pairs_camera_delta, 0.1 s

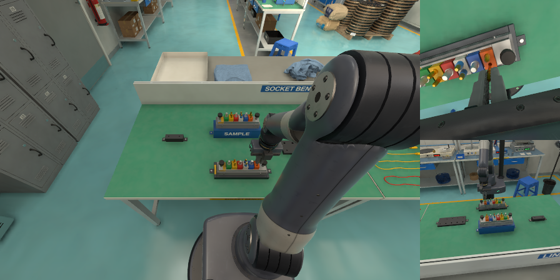R 214 89 690, 0 62 78, 100 0 0, 6. Base. Head 0 52. Camera 713, 0 -62 -78

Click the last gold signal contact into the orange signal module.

position x=+0 y=+1 z=+1 grip=-6 | base forward=+0 left=+0 turn_left=+0.0
